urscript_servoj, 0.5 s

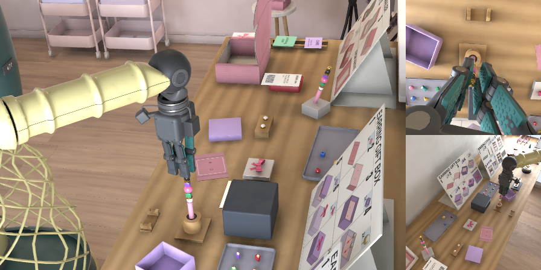R joints 103 56 78 102 97 87 -117, 749 -320 184, 0 0 -100, 30 95 0, 12. Torso joints 606. Camera 1055 -1343 945, -20 82 -54, 98 19 -8
servoj([1.7974, 0.9776, 1.3530, 1.7824, 1.6845, 1.5170, -2.0445])
rq_move(228)
set_torso([0.606])

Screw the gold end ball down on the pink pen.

servoj([1.7957, 0.9751, 1.3526, 1.7819, 1.6847, 1.5145, -1.8600])
rq_move(231)
